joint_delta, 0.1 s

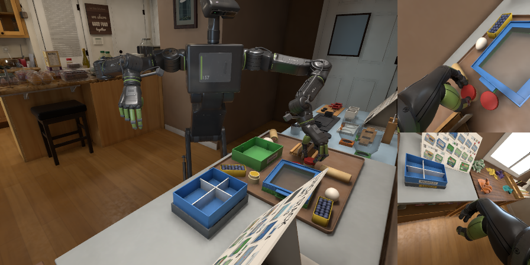R joints 57 78 -51 120 67 -74 40, 438 -347 220, -7 0 -100, 100 1 -7, 17, tips 15 31 125, 24 63 125, 6 63 125, -10 41 66, -21 39 60. L joints 76 65 -104 110 35 -65 94, 475 344 57, 0 0 -100, -88 -48 0, 29, tips 14 -24 124, 23 -68 125, 6 -67 123, -10 -40 64, -21 -39 58. Torso joints 448. Base. Camera 1204 -211 512, -91 10 -40, 11 99 0

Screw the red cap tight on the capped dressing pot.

R502496500497499496499500t500500500m500500499r500500500l500500500 L498546469472526709264483t502487498i500504499m500502501r500500497l501500498 B500500500
